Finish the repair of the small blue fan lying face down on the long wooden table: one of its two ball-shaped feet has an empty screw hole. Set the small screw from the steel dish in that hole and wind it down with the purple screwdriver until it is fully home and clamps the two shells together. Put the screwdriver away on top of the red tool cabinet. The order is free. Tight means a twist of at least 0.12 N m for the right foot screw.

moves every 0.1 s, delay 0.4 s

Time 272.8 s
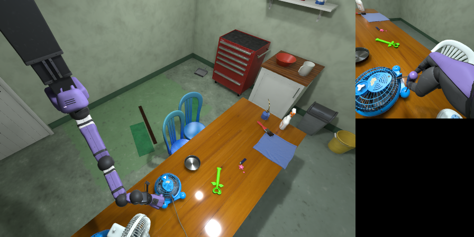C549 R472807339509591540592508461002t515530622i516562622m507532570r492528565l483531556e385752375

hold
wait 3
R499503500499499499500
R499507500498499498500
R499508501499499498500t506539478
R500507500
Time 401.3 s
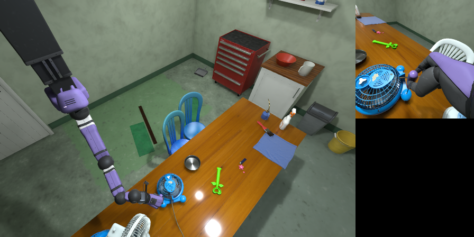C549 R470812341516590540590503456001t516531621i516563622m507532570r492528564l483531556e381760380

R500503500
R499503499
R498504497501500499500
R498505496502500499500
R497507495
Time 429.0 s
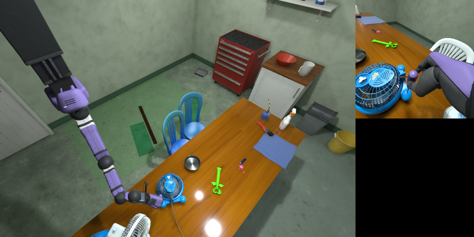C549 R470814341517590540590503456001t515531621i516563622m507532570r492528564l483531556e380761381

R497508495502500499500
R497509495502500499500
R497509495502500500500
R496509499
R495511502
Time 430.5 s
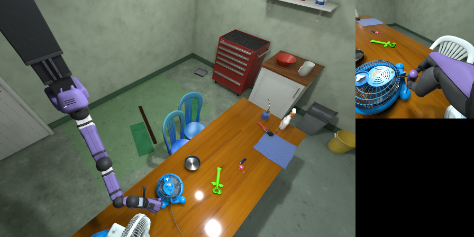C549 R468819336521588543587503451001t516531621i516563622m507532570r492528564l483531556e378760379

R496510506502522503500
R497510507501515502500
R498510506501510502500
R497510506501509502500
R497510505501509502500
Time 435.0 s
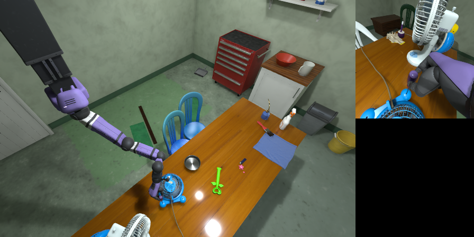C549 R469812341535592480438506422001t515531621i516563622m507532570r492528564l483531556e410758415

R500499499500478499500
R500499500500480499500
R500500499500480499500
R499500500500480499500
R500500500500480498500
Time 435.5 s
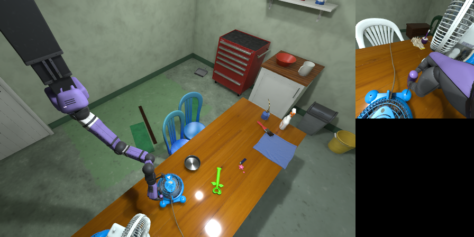C549 R470811341541591498483506402001t515531621i516563622m507532570r492528564l483531556e392773416

R500500500500481498500
R499500500500482499500
R500500500500481499500
R500501499501481499500
R500501499501481499500
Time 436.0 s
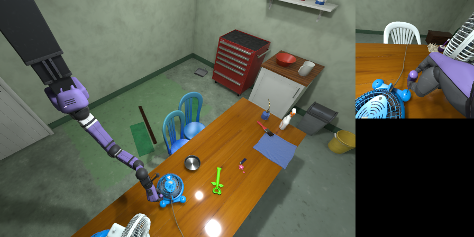C549 R470810341540591513519505402001t515531621i516563622m507532570r492528564l483531556e380780413

R501500500501482499500
R500500500501479499500
R501501498501474499500
R501501497501469499500
R501500499501468499500
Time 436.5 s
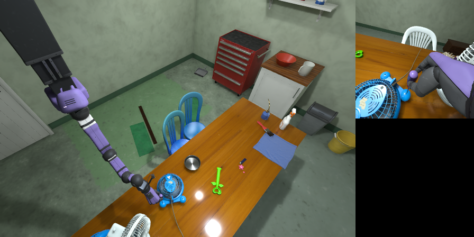C549 R470811341534591524550504414001t515531621i516563622m507532570r492528564l483531556e375778404

R500500500502476499500
R500501500502488499500
R500503501
hold
R500501500
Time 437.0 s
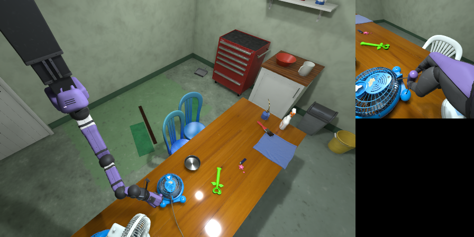C549 R470811341520591537585503447001t515531621i516563622m507532570r492528564l483531556e379765385

hold
R500500500
hold
hold
hold
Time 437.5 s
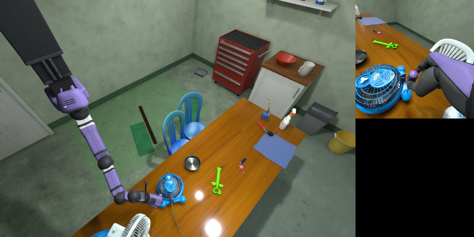C549 R470812341517590540590503456001t515531621i516563622m507532570r492528564l483531556e380760381

R500500499
R500501498
R499502498
R499503499
R500504500
R501504500
R500503500
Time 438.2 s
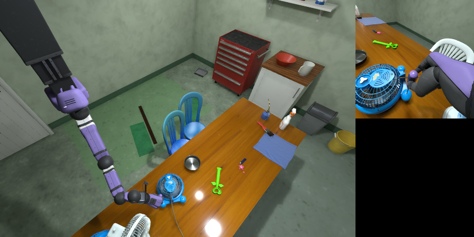C549 R470812341517590540590503456001t515531621i516563622m507532570r492528564l483531556e380760380

R500502500
R500503500
R499503499
R498504498
R497505496501500499500
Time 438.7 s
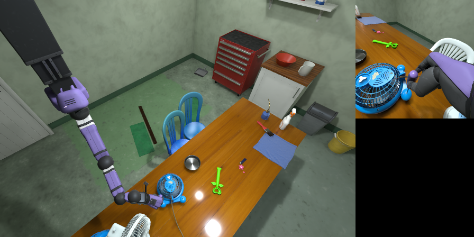C549 R470814341517590540590503456001t515531621i516563622m507532570r492528564l483531556e380760380

R497507495502500499500
R497508494502500499500
R497509495502500499500
R497510496502500500500
R497509498
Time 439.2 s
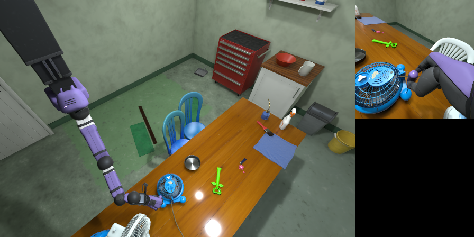C549 R469816340518589541590503456001t515531621i516563622m507532570r492528564l483531556e380760380

R496510502
R495511505
hold
hold
hold
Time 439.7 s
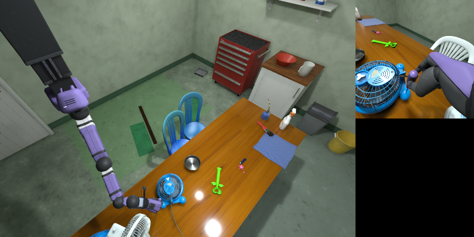C549 R468819337519588544590503456001t516531621i516563622m507532570r492528564l483531556e380756376

R496510504502510501500
R494510503503521502500
R493510505503526503500
R495510505503527503500
R495510505503527503500
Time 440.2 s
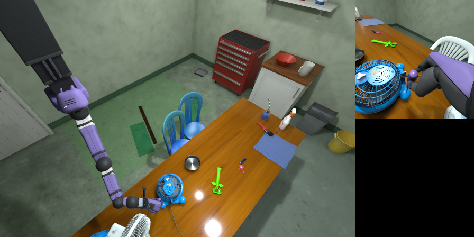C549 R467819336519588543589503455001t516531621i516563622m507532570r492528564l483531556e380757376

R495510505503527503500
R496510506503528503500
R497510506503528503500
R497509507502526504500
R497509507502524504500
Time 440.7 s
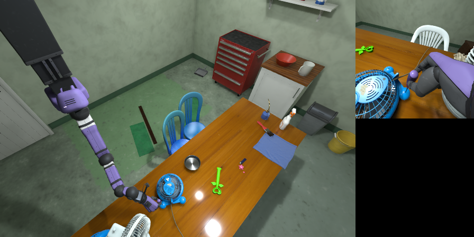C549 R466820335535587535559508420001t516531621i516563622m507532570r492528564l483531556e373773393

R497509507502520503500
R498509506501514503500
R498509506501510503500
R499509506501509503500
R498509505501508502500
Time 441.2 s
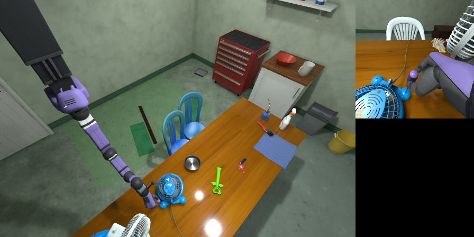C549 R466820335545587520518513402001t516531621i516563622m507532570r492528564l483531556e374780408

R498509505501508502500
R498509505501508503500
R500509505501513503500
R500509505501521504500
R499509506502521504500
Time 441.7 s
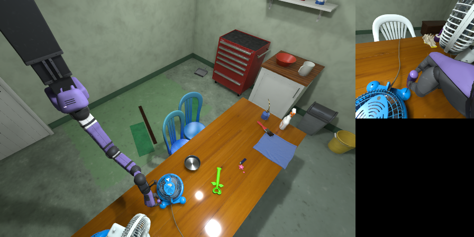C549 R465820335546588513500514401001t516531621i516563622m507532570r492528564l483531556e378780412

R499509506501515503500
R497509504501511503500
R498509505501510503500
R499509505501509503500
R498509505501509503500
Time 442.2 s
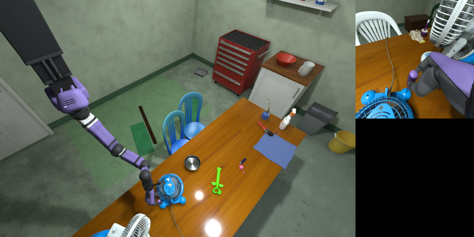C549 R466820336545589502473516405001t516531621i516563622m507532570r492528564l483531556e388776413

R499509505502515503500
R499509505502522504500
R501509506502524504500
R499509506502524504500
R498509506502520504500
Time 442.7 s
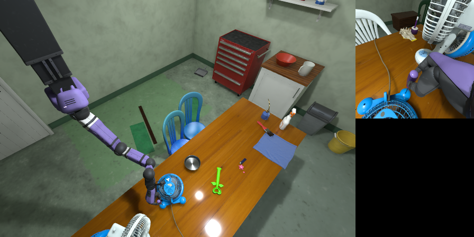C549 R465820336543590495456516412001t516531621i516563622m507532570r492528564l483531556e395771413

R497509506501511503500
R496509505501504502500
hold
hold
R499505501500494501500
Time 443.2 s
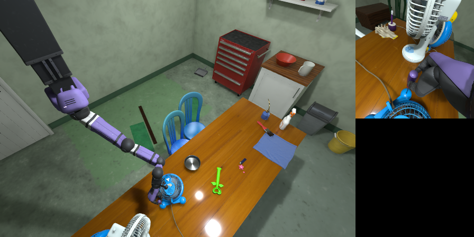C549 R466819336535592482426515435001t516531621i516563622m507532570r492528564l483531556e412753409

R500501499500489500500
R500496502498489500500
R503492506496492501500
R507489511495495502500
R507488512494498502500
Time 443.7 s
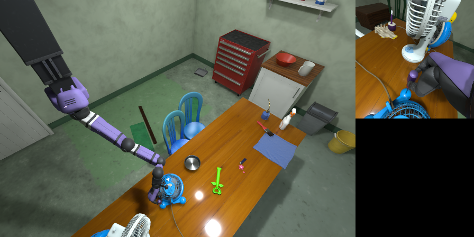C549 R466819336535592483428514432001t516531621i516563622m507532570r492528564l483531556e413752409

R505487509495498501500
R502487504497495501500
R502490499499484500500
R502495498499474499500
R500499498499468499500
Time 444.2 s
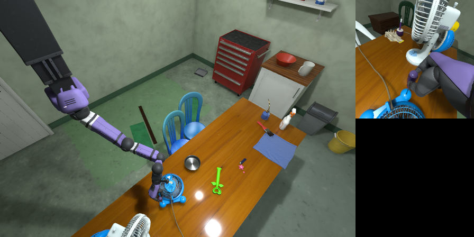C549 R468814340534592480436508424001t516531621i516563622m507532570r492528564l483531556e410757414

R502497498499469499500
R501498499500474499500
R500499500500478498500
R499500500500479498500
R499500499500480499500
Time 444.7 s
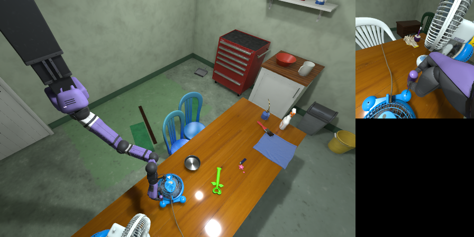C549 R470811340540591493470506405001t516531621i516563622m507532570r492528564l483531556e399768416

R500500499500480499500
R500500500500480498500
R499500500500481498500
R499500500500481499500
R500500500500481499500
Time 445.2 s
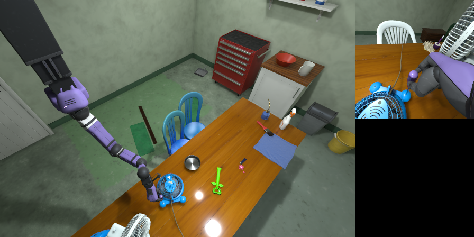C549 R470810340540591509509506401001t516531621i516563622m507532570r492528564l483531556e384778414

R499501500501481499500
R500501500501481499500
R500500499501481499500
R500501499501478499500
R501501498501472499500
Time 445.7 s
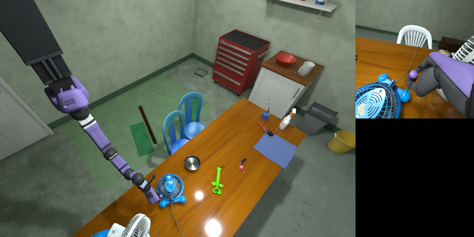C549 R470810340536591521542504409001t516531621i516563622m507532570r492528564l483531556e375780408

R501501498501468499500
R501500499501468499500
R500500500501478499500
R500501500
R498503502
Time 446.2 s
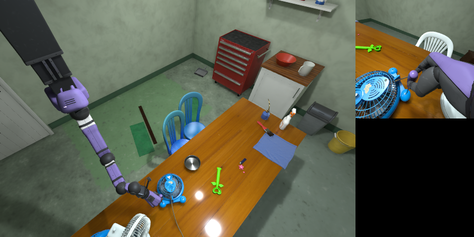C549 R470811340525590534576504435001t516531621i516563622m507532570r492528564l483531556e376772393

R499502501
hold
hold
hold
hold
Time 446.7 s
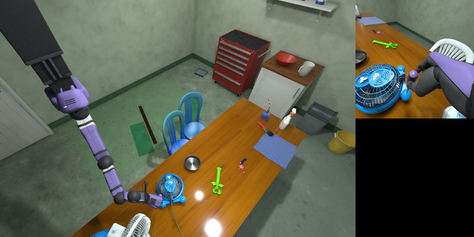C549 R469812341517590540590503456001t516531621i516563622m507532570r492528564l483531556e380760380

hold
R501502500
R501504500
R501505501
R500504501
R500504500
R500503500
R500503499
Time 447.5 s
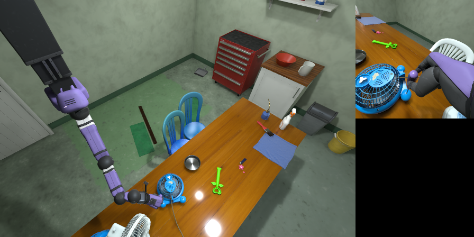C549 R470813341517590540589503455001t516531621i516563622m507532570r492528564l483531556e380760380

R499503499
R498504497501500499500
R497505497
R497507495502500499500
R497508495
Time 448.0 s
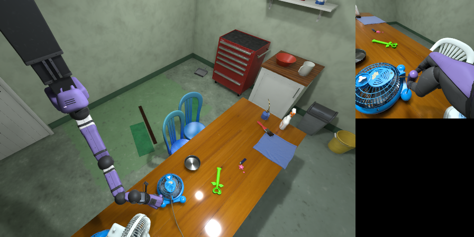C549 R470815341517590540590503456001t516531621i516563622m507532570r492528564l483531556e380761381

R497508494502500500500
R496509497502500500500
R496510499
R496511502501500500500
hold
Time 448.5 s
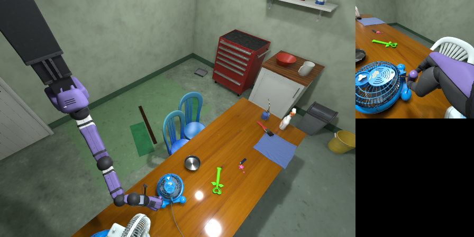C549 R469817339518589542590503456001t516531621i516563622m507532570r492528564l483531556e380759379

R497509504
hold
R497509505
R497509505500501501500
R495510504501510501500
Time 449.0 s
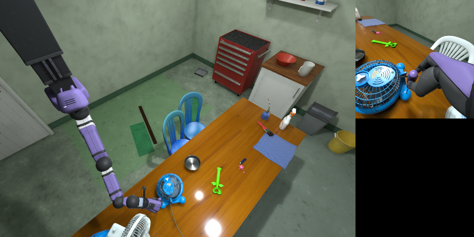C549 R468819337519588544590503456001t516531621i516563622m507532570r492528564l483531556e380757376

R494510504503520502500
R493511505503525503500
R495510505503527503500
R495510506503528503500
R495510505504528503500
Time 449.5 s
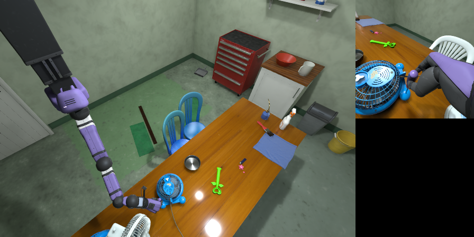C549 R468819336521588543587503451001t516531621i516563622m507532570r492528564l483531556e378760379

R495510505503527503500
R496510506503526503500
R497510507502520503500
R498510506501514503500
R497510506501510503500
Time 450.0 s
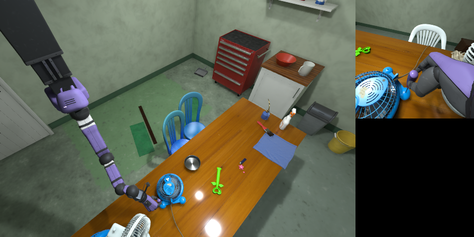C549 R466820335537587533555509417001t516531621i516563622m507532570r492528564l483531556e373776397

R498510506501508502500
R498510506501508502500
R498509506501508502500
R498509506501510503500
R498509505501515503500
